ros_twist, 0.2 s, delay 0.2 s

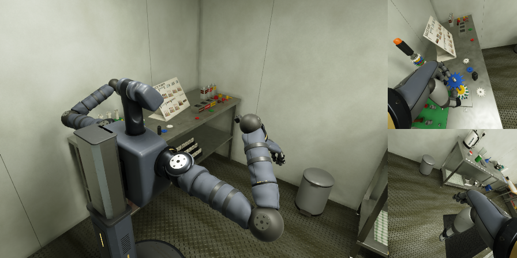R 330 -429 1085, 0 0 -100, 87 -50 0, 96, tips 15 -12 123, 21 106 124, 4 106 125, -13 107 122, -28 104 102. L 447 493 1040, 13 -30 -94, -92 -40 0, 23, tips 17 -20 107, 16 -74 107, 7 -44 70, -10 -41 62, -22 -40 56. Base. Camera -431 -663 1613, 70 54 -46, 62 -78 2

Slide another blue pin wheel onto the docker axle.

right_twist: {linear: {x: 0.000, y: 0.000, z: 0.000}, angular: {x: 0.00, y: 0.00, z: 0.00}}
right_gripper: {position: 0.096}
right_thumb: {thumb_x: 0.000, thumb_y: 0.000, thumb_z: 0.000}
right_index: {index_x: 0.000, index_y: 0.000, index_z: 0.000}
right_middle: {middle_x: 0.000, middle_y: 0.000, middle_z: 0.000}
right_ring: {ring_x: 0.000, ring_y: 0.000, ring_z: 0.000}
right_little: {little_x: 0.000, little_y: 0.000, little_z: 0.000}
left_twist: {linear: {x: -0.002, y: 0.000, z: -0.158}, angular: {x: 0.00, y: 0.00, z: 0.00}}
left_gripper: {position: 0.009}
left_thumb: {thumb_x: 0.000, thumb_y: 0.000, thumb_z: 0.000}
left_index: {index_x: 0.000, index_y: 0.000, index_z: 0.000}
left_middle: {middle_x: 0.000, middle_y: 0.000, middle_z: 0.000}
left_ring: {ring_x: 0.000, ring_y: 0.000, ring_z: 0.000}
left_little: {little_x: 0.000, little_y: 0.000, little_z: 0.000}
cmd_vel: {linear: {x: 0.000, y: 0.000}, angular: {z: 0.00}}
